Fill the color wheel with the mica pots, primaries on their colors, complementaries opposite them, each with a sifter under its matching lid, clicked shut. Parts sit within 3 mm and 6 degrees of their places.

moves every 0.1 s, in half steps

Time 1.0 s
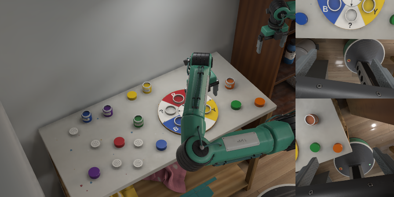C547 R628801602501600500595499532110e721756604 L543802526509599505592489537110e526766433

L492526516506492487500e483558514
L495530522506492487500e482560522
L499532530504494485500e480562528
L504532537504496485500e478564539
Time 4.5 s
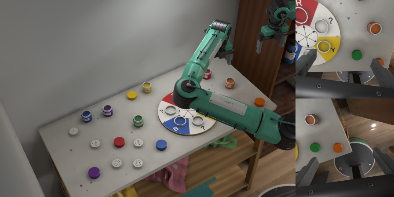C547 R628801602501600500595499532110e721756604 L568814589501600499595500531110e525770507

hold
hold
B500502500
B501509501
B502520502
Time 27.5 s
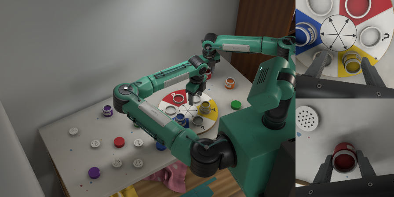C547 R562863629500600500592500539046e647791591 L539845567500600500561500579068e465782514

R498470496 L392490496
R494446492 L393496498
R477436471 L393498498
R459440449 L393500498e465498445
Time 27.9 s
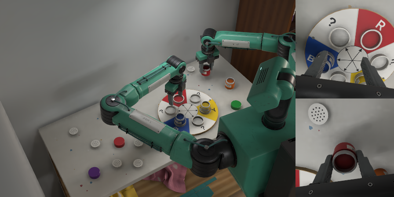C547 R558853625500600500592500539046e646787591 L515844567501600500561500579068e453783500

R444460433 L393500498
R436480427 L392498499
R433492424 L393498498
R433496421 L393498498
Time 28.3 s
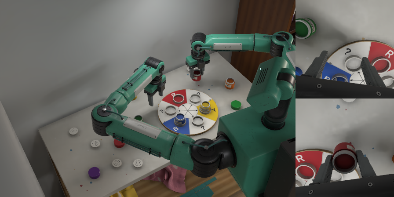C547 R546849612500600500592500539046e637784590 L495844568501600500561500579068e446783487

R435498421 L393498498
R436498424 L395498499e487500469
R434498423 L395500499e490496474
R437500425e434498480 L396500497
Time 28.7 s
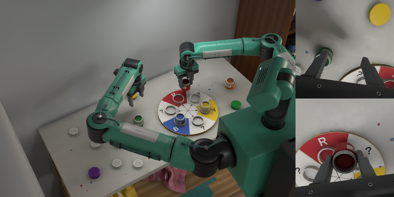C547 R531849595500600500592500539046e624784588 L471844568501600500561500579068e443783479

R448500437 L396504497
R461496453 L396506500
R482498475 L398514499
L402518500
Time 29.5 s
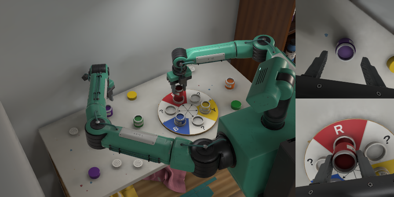C547 R522849585500600500592500539046e615783585 L434850569501600500561500579068e441788475

L503496500500502503500
hold
hold
hold
hold
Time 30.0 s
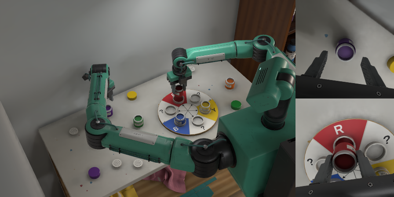C547 R522849585500600500592500539046e615783585 L434850569500600500562500578068e441787475

R501516498 L504514498e504502508
R503534497 L504532498e502508510
R503540497 L503542500
R501532498 L503544500
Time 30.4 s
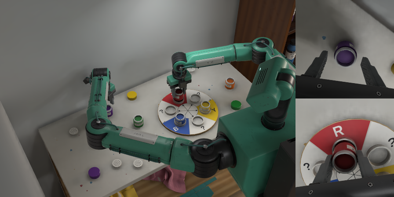C547 R522855585500600500592500539046e615787584 L434856569500600500562500578068e441789476

R503526500 L504534498
R503522500 L504522498
R504514498 L501510498
R503506497
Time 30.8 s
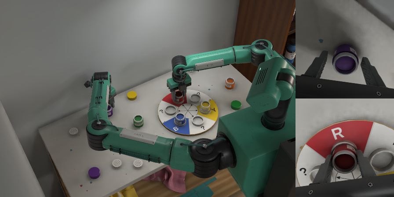C547 R522860585500600500592500539046e615789584 L434862569500600500562500578068e442792476

hold
R503502500500500500522 L504496498500498500469
hold
hold
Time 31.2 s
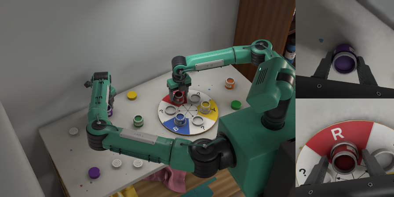C547 R522861585500600500592500539068e615790584 L434862569500600500561500579047e442792476

hold
R503492497 L503492500
R504466498 L506466499
R510438500 L516440500
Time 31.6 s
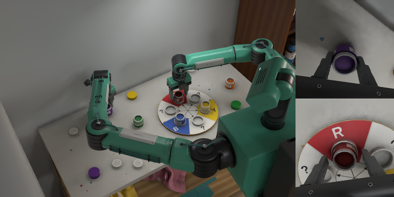C547 R522856585500600500592500539068e615788584 L435858569500600500561500579047e442791476

R532426508 L548434498
R559428520 L582444498e502476501
R584450530 L602464498e502484507
R597472536 L611482500
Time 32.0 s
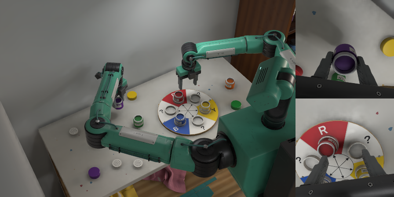C547 R535844590500600500592500538068e627780588 L452848569499600500561500579047e441786475

R602490537 L615496499
R602496537 L612498499e510496526
R603500535 L611496498e512492533
R603502535 L611496498e513494534
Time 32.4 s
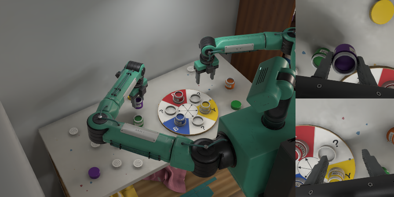C547 R557843598500600500592500539068e648780591 L476848568499600500561500579047e443785479

R603506535 L613498497
R602514537e586510496 L612498499
R599518537e584506492 L612496499
R597526533e583512488 L611500498
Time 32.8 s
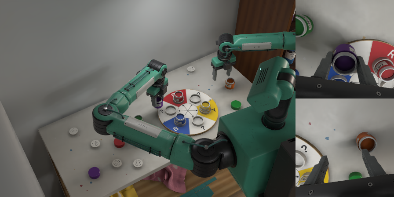C547 R579847606500600500592500539068e669781590 L500848567499600500561501579047e447784489

R581528528 L593500496
R560522521 L571498499
R532510511 L538498498
R510502500
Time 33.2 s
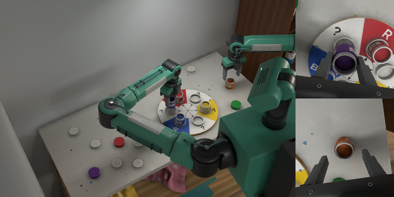C547 R590851610500600500592500539068e680784587 L513848567499600500561501579047e451784496

hold
hold
hold
hold
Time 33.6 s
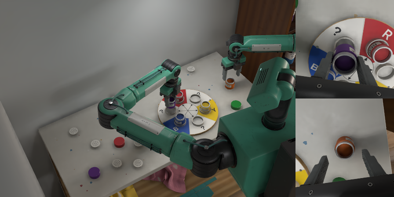C547 R590851609500600500592500539068e680784587 L512848567500600500561500579047e451784496

L501516498
L500534500
L498540499
L500534497
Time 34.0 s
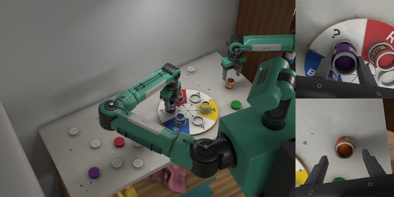C547 R590851610500600500592500539068e680784587 L512855567500600500561500579047e451788497

L500528497
R501498498 L501522498
L501514498
L501506498500500500521
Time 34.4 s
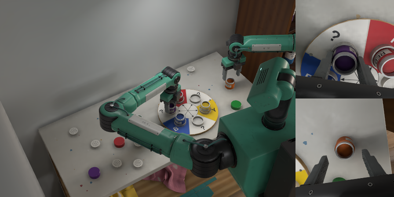C547 R590851610500600500592500539068e680784587 L512859567500600500561500579048e451790497

hold
hold
hold
L500494497
L500472497
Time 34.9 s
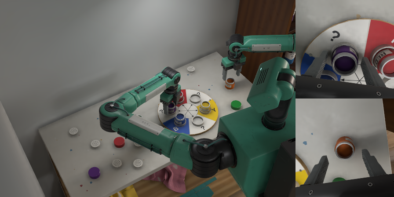C547 R590851610500600500592500539068e680784587 L512860567500600500561500579068e451790497

L495448496e498474496
L478432489e490466481
L457432477e477466458
L433452468
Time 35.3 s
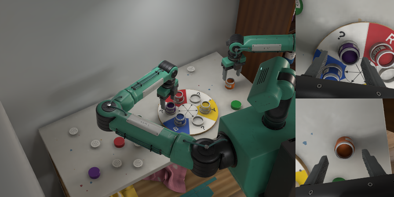C547 R590851610500600500592500539068e680784588 L507847565500600500561500579068e449784492

L417474463
L411494458
L412504459
L414514460e478506433
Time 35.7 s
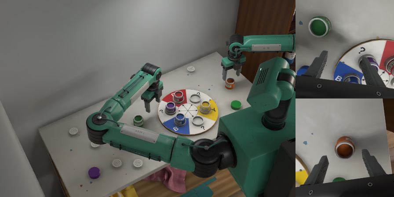C547 R590851610500600500592500539068e680784587 L489845557500600500561500579068e442784476

L417520463e483506439
L430522469502500501500e488510451
L451522475e492510465
L475512487
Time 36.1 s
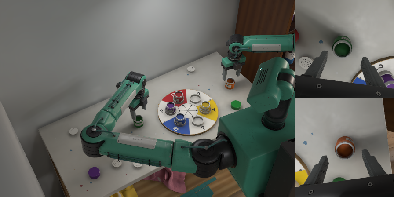C547 R589851609500600500592500539068e680784587 L473850551500600500561500579068e438786464

hold
hold
hold
L504526498
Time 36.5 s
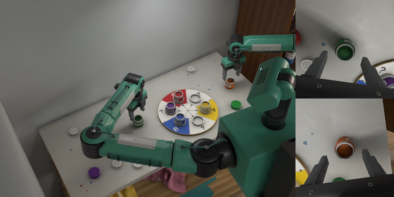C547 R590851610500600500592500539068e680784588 L472850550500600500561500579068e438786463

L504554498
L503558500
L503544500
L501524498
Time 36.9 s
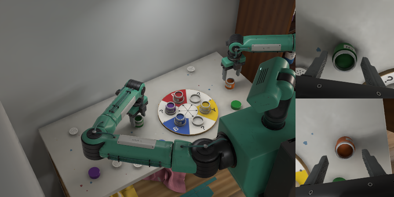C547 R589851610500600500592500539068e680784588 L473861551500600500561500579068e438790465

hold
hold
L501498498500500500469
hold
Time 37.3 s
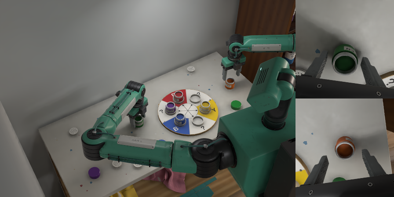C547 R590851610500600500592500539068e680784588 L473862551500600500561500579062e438790464

hold
hold
L504492498
L504468498
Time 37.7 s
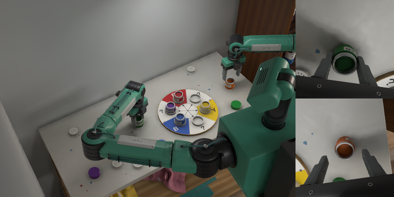C547 R590851610500600500592500539068e680784588 L473862551500600500561500579047e438790465

L501438498
L504410498e502466501
L514400499e502460504
L542410499
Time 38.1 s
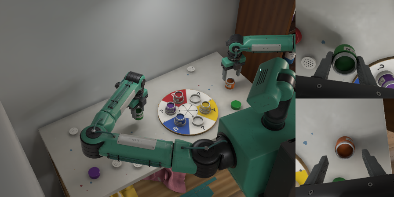C547 R590851609500600500592500539068e680784587 L474846550500600500561500579047e438784463

L571430499
L592462498
L605486498
L611498498
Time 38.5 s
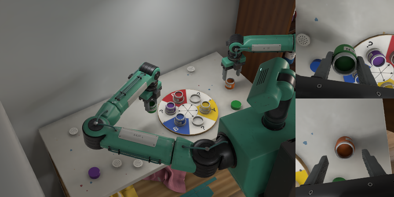C547 R590851610500600500592500539068e680784587 L492836550499600500561500579047e440780472

L611498498e522490567
L609498496e527490571
L609500496e533492576
L609506496e536494576
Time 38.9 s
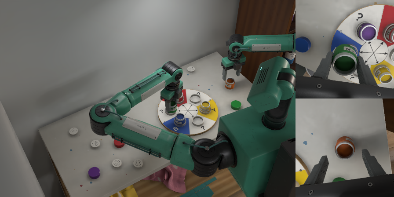C547 R590851610500600500592500539068e680783588 L515836549499600500561500579047e446778487

L605512498
L601528497
L592542498
L572546497
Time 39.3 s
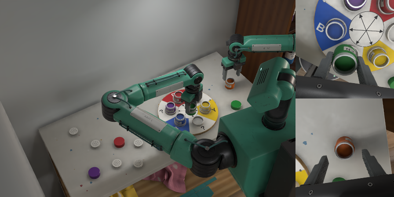C547 R590851610500600500592500539068e680784587 L537842548499600500561500579047e456780503

L552540496
L527524496
L507508498
L500500497
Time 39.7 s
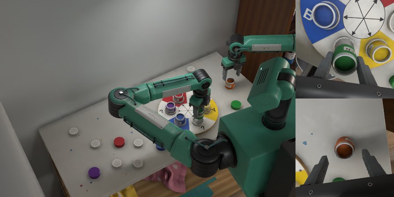C547 R590851610500600500592500539068e680784587 L544848548500600500561500579047e460783509

L500498497
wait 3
L498498499
hold
hold
L500498497
hold
R500506497 L500508497
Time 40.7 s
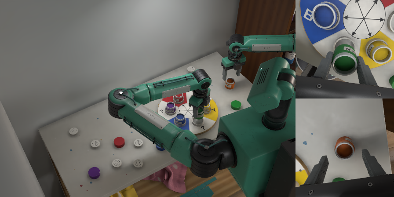C547 R590851610500600500592500539068e680784587 L544848548500600500561500579047e460783508

R501522498 L498526499
R500538500 L497538497
R500546500 L498538499e500518503
R500542500 L498532499e505514504
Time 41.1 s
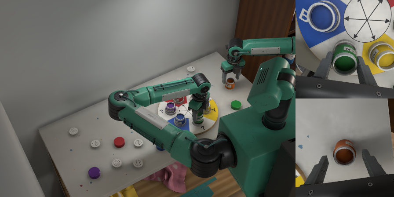C547 R590859610500600500592500539068e680787588 L543855548500600500561500579047e460787509

R501530498 L500526497e502510504
R501518498 L500520497e500514500
L500508500
L500504497
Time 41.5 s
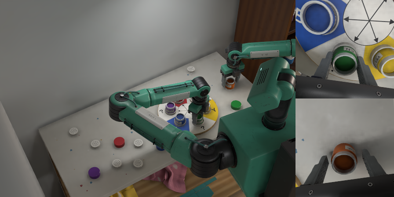C547 R590863610500600500592500539068e679790588 L543859548500600500561500579047e460789509

hold
R501498498500500500469 L500502497500500500521
hold
hold
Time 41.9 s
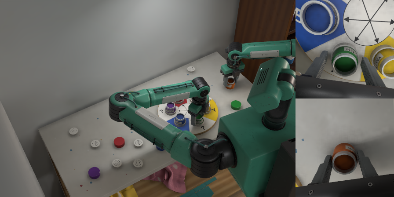C547 R590863610500600500592500539050e679790588 L543860548500600500561500579067e460789509

R500498497
R500492497 L500494497500500500495
R497468495 L498468499
R489442491 L491438495
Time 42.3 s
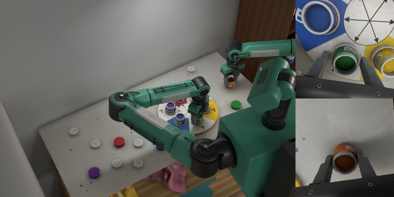C547 R590861610500600500592500539047e679788588 L543858548500600500561500579063e460788509

R462434480 L466428482
R434444461e437472513 L434438470
R413464452e420482515 L410460462
R405482448e412492513 L399480456
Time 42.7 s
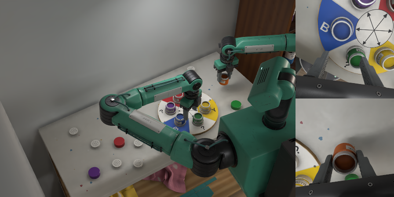C547 R577849603500600500592500539047e669783590 L531845543500600500561500579063e451781495

R404496447e407498509 L397494455
R404498447 L397498455
R407498447 L399500456
R410498449 L399500456e472502389
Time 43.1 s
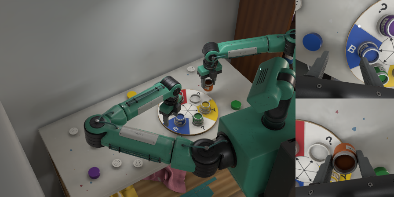C547 R556849592500600500592500539047e649782591 L508844534500600500561499579063e440783471

R422498457 L399504456
R443498466 L400508454
R471498482 L402514456
L405518458
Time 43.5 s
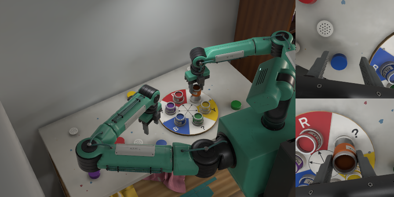C547 R543849585500600500592500539047e636783590 L486847525501600500561499579063e436785446

R503498500 L421520467
L441516475
L466508485
hold
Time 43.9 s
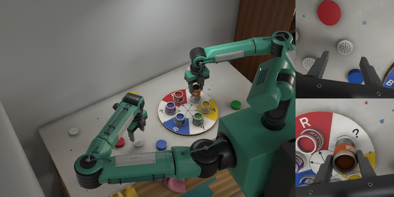C547 R543849585500600500592500539047e636783590 L472850520501600500561499579063e437787433

hold
hold
hold
hold
L506498499
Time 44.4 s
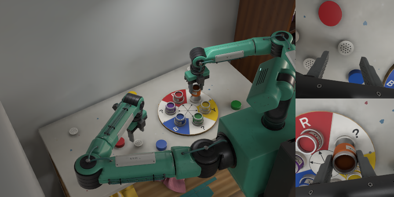C547 R543849585500600500592500539047e636783590 L472850520500600500561500579063e437787433

hold
hold
hold
R503518500 L503518500
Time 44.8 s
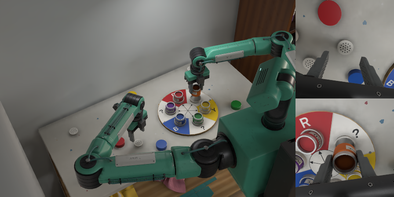C547 R543849585500600500592500539047e636783590 L473850520500600500561500579063e437787434

R503536500 L504540501e500504510
R503540500 L504554501e499506514
R503532500 L503556500499502502500e499508514
R501528498 L501546498
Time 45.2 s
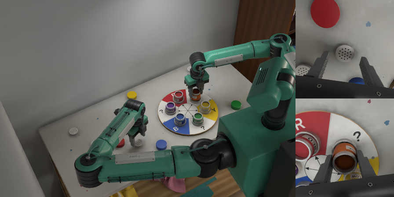C547 R543857585500600500592500539047e636787590 L473861520500600500562500579063e437789436

R501522498 L501530498
R503514500 L503514497
R503506500
hold
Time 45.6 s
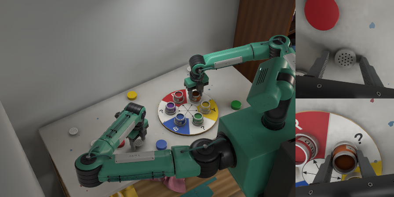C547 R543860585500600500592500539047e635789590 L473865520500600499562500578063e437790437

hold
R504502498500500500522 L503498500502500501468
hold
L503498500500500500500
